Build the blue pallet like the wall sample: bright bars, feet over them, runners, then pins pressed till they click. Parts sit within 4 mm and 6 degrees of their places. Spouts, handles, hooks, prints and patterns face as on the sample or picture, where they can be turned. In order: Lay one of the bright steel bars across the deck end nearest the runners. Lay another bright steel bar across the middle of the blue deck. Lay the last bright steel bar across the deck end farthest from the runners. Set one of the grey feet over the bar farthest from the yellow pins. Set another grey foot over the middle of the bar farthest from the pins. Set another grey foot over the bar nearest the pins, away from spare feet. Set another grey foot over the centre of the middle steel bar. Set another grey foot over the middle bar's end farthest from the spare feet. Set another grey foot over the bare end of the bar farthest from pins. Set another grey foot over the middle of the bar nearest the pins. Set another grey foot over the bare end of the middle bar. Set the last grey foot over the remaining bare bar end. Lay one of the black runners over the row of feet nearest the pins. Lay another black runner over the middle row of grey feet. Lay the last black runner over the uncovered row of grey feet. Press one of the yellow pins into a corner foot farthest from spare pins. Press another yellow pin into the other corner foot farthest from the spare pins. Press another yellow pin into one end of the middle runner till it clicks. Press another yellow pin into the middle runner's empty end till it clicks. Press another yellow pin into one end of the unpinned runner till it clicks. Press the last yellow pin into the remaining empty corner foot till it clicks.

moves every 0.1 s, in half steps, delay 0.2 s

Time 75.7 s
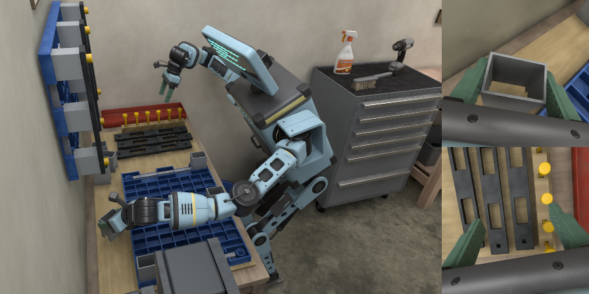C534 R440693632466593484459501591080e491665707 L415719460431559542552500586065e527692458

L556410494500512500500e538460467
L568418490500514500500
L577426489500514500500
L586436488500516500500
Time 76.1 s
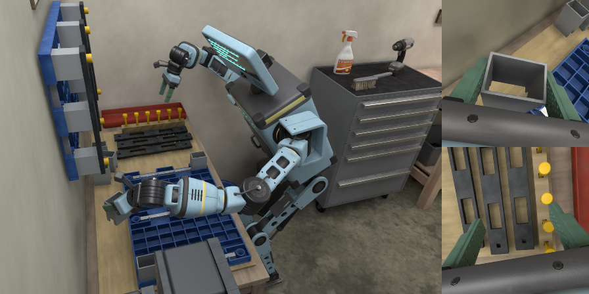C534 R440693632466593484459501591080e491665707 L424698459433559546557500582065e533683452

L592446489500518500500
L596456489502520499500
L602464487502520499500
L604476486500520500500
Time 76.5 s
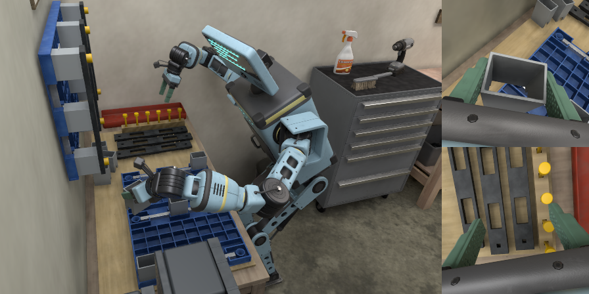C534 R440693632466593484459501591080e491665707 L442684457439559553566501575065e546679445

L607484484500522500500
L608492485500522500500
L608502485502520499500
L608510485502520499500e580496490
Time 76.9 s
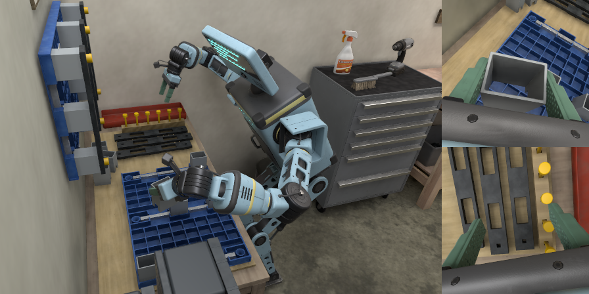C534 R440693632466593484459501591080e491665707 L462679454446559560575501566065e561678440

L605518485500522500500
L604528486500522500500
L601540485502520499500
L595548484502518499500
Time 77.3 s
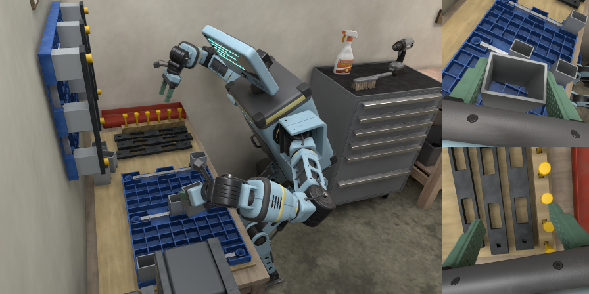C534 R440693632466593484459501591080e491665707 L488680451457559569585501552065e578678437

L591558485500518500500
L582570489500516500500
L568580490500514500500
L552588492500510500500
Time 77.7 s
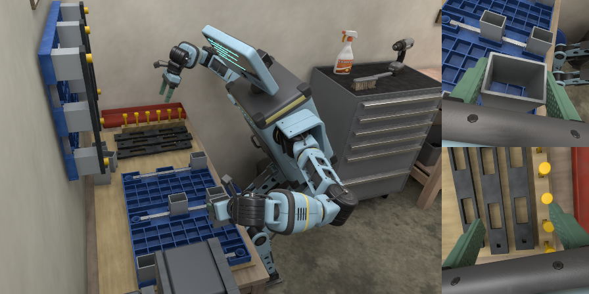C534 R440693632466593484459501591080e491665707 L509690447467559574592500540065e595677439

L537590494499506498500
L524582496499504498500
L512566497
L503538498500502500500
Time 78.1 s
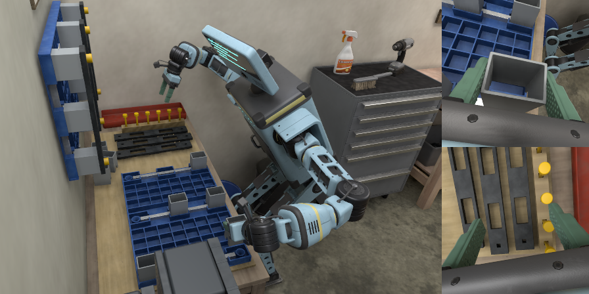C534 R440693632466593484459501591080e491665707 L521706446473559576594500533065e604674441

L500512500
hold
hold
hold
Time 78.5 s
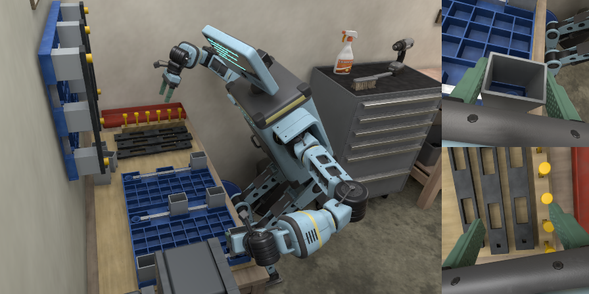C534 R440693632466593484459501591080e491665707 L523718445475559577595500531065e603675441

L501502497
L501508497501498502500
L502516499
L500520500
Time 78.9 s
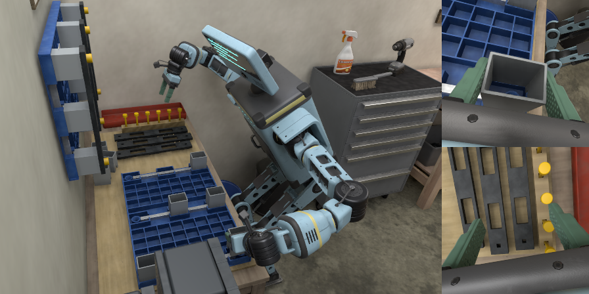C534 R440693632466593484459501591080e491665707 L523718445474559577595500531065e603675441

L500524500
L500526500
L498526501
L500520500
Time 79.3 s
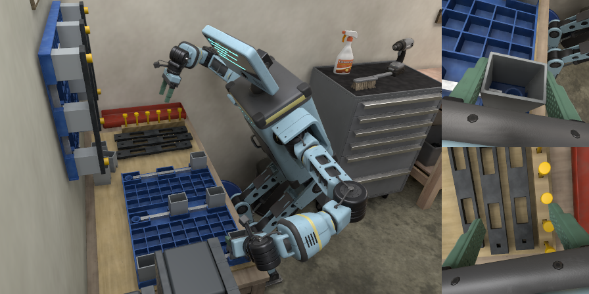C534 R440693632466593484459501591080e491665707 L523723445474558577595501532065e603675441

L500512500
hold
L501504502
hold
R500500500500502500481 L501504502500500500515
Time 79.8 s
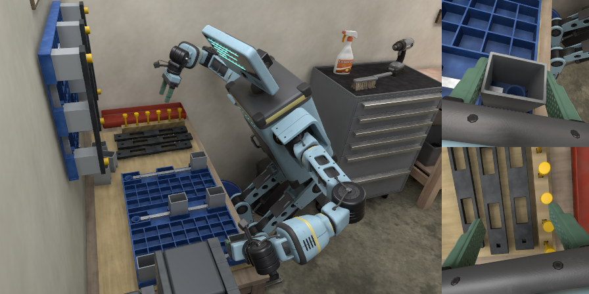C534 R440693632466593484459501591080e491665707 L523726445474558577595501532065e602676440

L501502502
L499498503
hold
R497502495 L500492500
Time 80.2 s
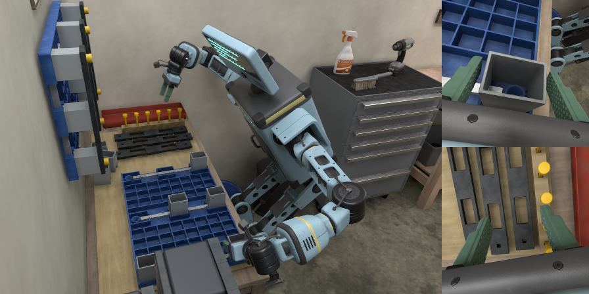C534 R440693632466593484460501592061e491665707 L523727445474558577595501532080e603676441

R479510473499502503500 L499460498500498500500
R460520447498504508500 L498426501500496500500
R446526430497504509500 L493404504497492499500
R440528425495504511500 L490398507494488499500e519490504
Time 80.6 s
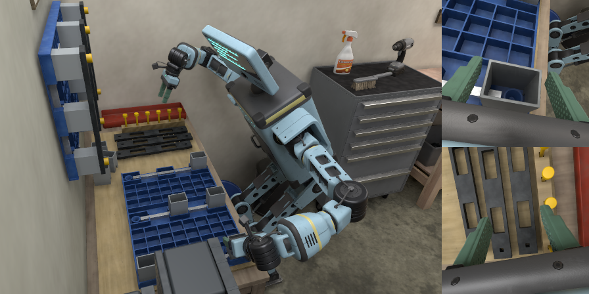C534 R438694630465592484461501592061e489664706 L523723445473558577595501533080e603675441

R436528422494504513500e448492443 L485396510493480497500
R434528424496506512500e449490438 L480404513492474496500
R433528425495506511500e451494434 L477418516489470495500
R429530427495504511500 L472436516490466492500
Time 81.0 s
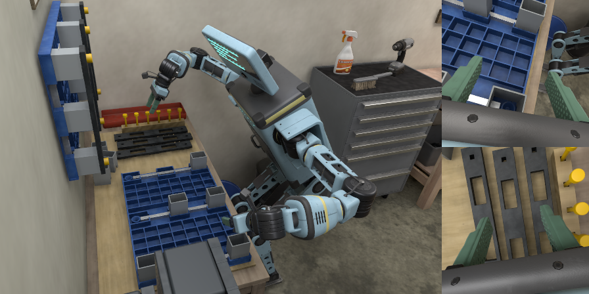C534 R424701612456588483464500593061e477663694 L520698447465562570590501544080e608672442

R428528428496504512500 L472452516490464492500
R427526431498506511500 L475466517490464492500
R426526432497504509500 L477474516492464491500
R422526434497504509500e469514425 L477480516492466491500
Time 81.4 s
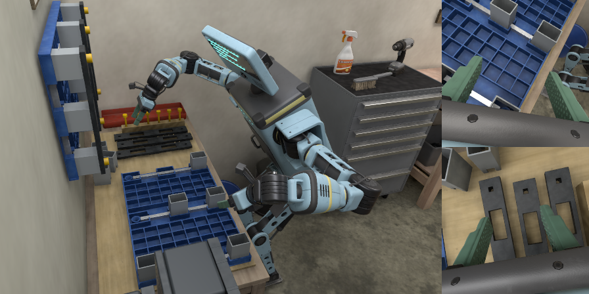C534 R408707596449584483467500595061e467663679 L515685451453570554576501565080e611670444

R418528439497504509500e472510422 L475488517492466491500
R416526443497504507500 L477492516493464490500
R417526447499502506500 L478496517495464489500
R418520454497502507500 L478500517494466487500
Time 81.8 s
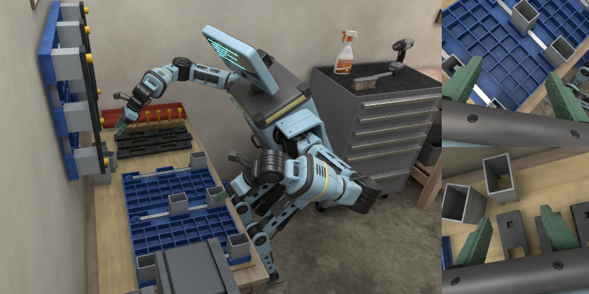C534 R394713584444581483470500595061e459666662 L510682454447576538558501581080e610669443

R426518465 L479506516494466487500
R441514477 L479508516497464488500
R468506488 L479508516497464488500
R489500498 L481512518498466487500
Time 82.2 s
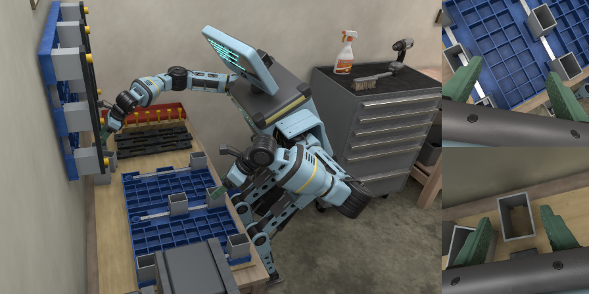C534 R375718573441579483472500596061e456671644 L505682458447583517532501595080e603672441

L482514519498466487500
R498500501 L482518519498464487500
L481520518501464487500
L481522518501466487500e438508498
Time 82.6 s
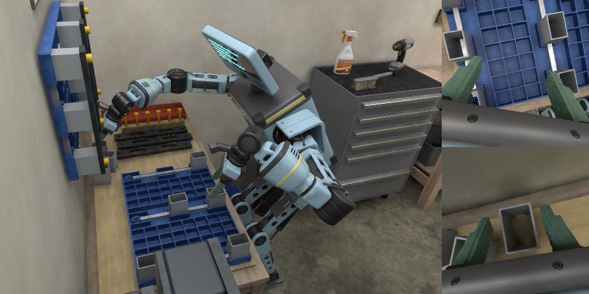C534 R372719572441579483472500596061e456672639 L501684462452588502506500600080e590676438

L485528517501468487500
L487526516501472490500
L492516510501484494500
hold
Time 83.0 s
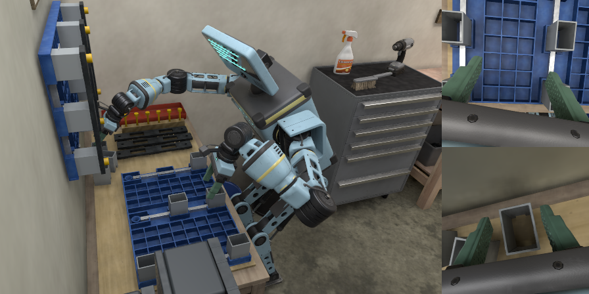C534 R372719572441579483472500596061e456672639 L497689465461592493483500599080e577679438

hold
L500500500500500500500
hold
R500502500
R499516503
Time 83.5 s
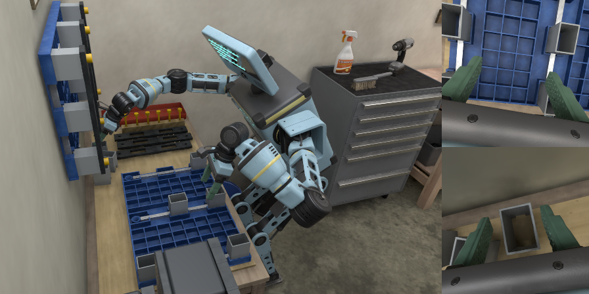C534 R372719572441579483472500596061e456672639 L496691467463593491476500597080e573680438

R499534503
R499544503
R500542500
R500534500
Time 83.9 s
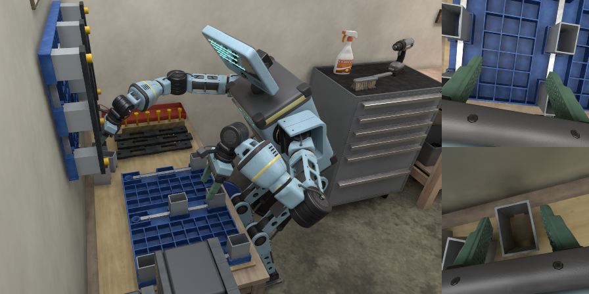C534 R372724572441579483471500596061e456674639 L496691467463593491476500597080e573680438

R500524500
R500512500
hold
hold
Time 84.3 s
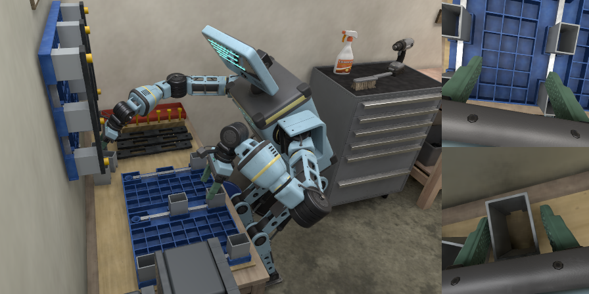C534 R372730572441579483471500596061e456678639 L496691467463593491476500597080e573680438

R500500500
R500500500500500500492
hold
R500500500500500500492
hold
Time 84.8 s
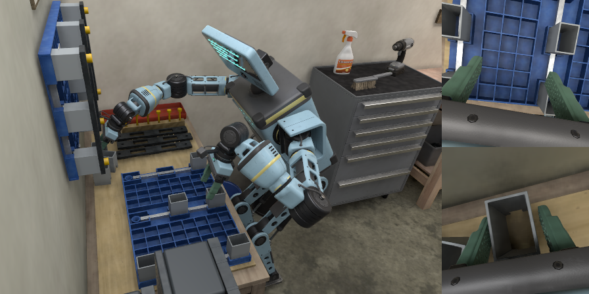C534 R372730572441579483471500596052e456678639 L496691467463593491476500597080e573680438

R500500500500500500492
hold
R500496500503500501500
R502478503507504500500
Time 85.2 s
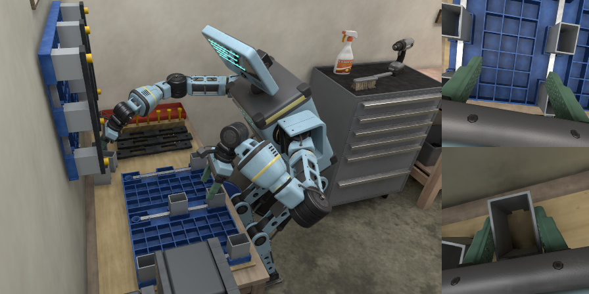C534 R372730572441579483471500596046e456678639 L496691467463593491476500597080e573680438

R509456506510506501492
R522450507513508501500
R532460508514510500500
R543472503514508500500e503468505
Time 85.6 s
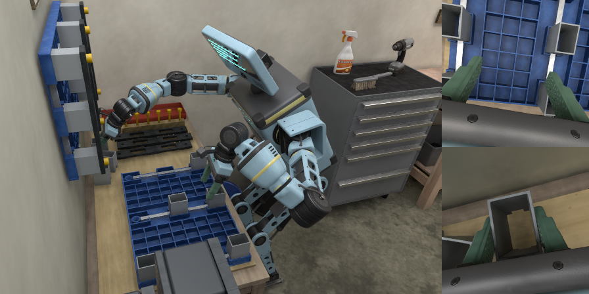C534 R373724573440579489474494596046e456675638 L496691467463593491476500597080e573680438

R550484500512504499500e502468506
R554494498509502499500e501478509
R555496492506502498500e502486511
R557504491
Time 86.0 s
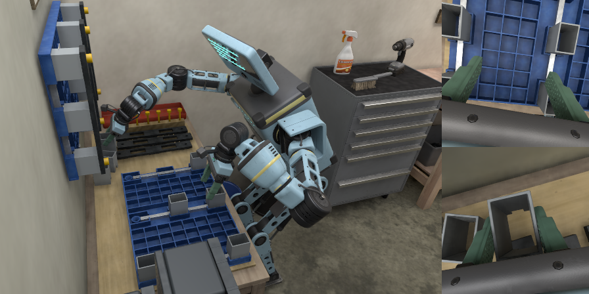C534 R383719574440580499479485597046e456668639 L496691467463593491476500597080e573679438

R553498489
R553502486
R552502484500498500500
R553502482
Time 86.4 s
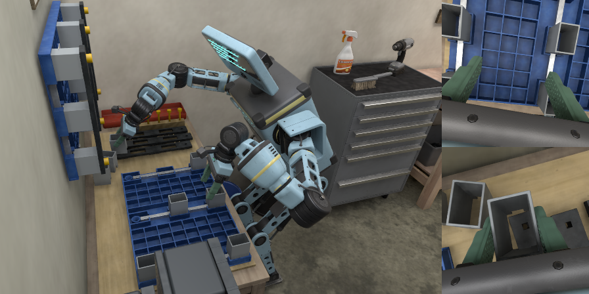C534 R395719572440580501480483596046e456666642 L496691467463593491476500597080e573680438

R554502481497496499500
R564500474494496499500
R576498466492496498500
R589498457490494499500
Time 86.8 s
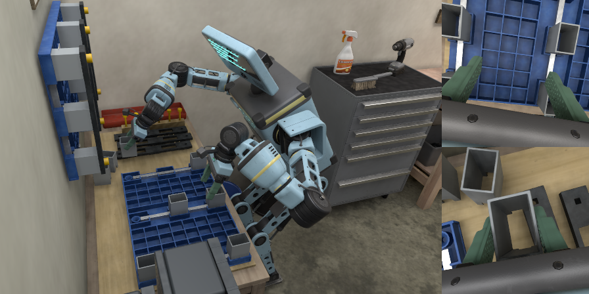C534 R407720567440580499478484596046e457665643 L496691467463593491476500597080e573680438

R596500453489492498500e500496486
R580500458489494498500e501494480
R562500466492496498500
R552502470493496500500
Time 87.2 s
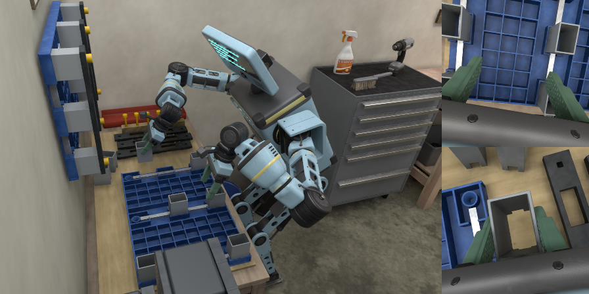C534 R427719558441580490473492596046e457665641 L496691467463593491476500597080e573680438

R550502474496496501500
R548504475496496501500
R548506475496496501500
R548510475496498501500
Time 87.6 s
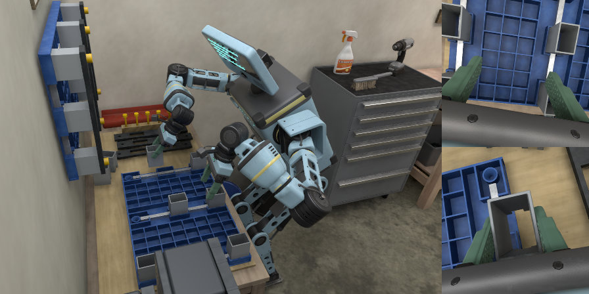C534 R438719552441579484470497595046e457665636 L496691467464593491476500597080e573679438

R547510476497498499500
R529506486
hold
L500500500
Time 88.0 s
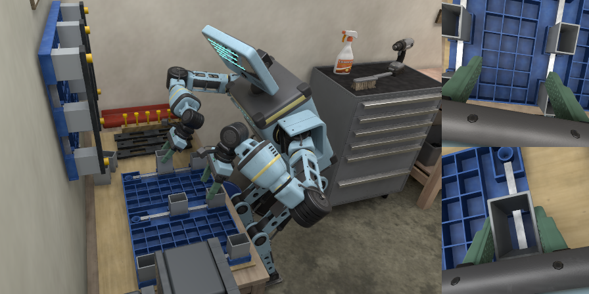C534 R448721547442579481469500595046e457666630 L496691467463593491476500597080e573679438

hold
R499502498
R500512500e501500497
R500522500
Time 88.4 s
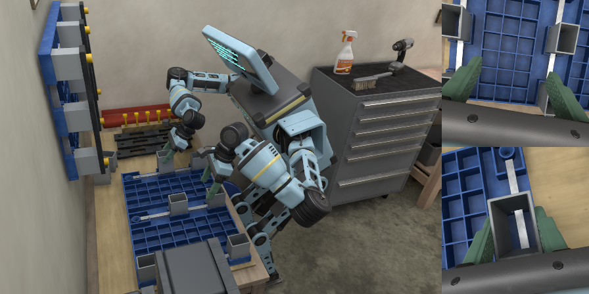C534 R449721547442579481469500595046e457666630 L496691467463593491476500597080e573679438

R498526501
R498528501
R500526500
R500524500
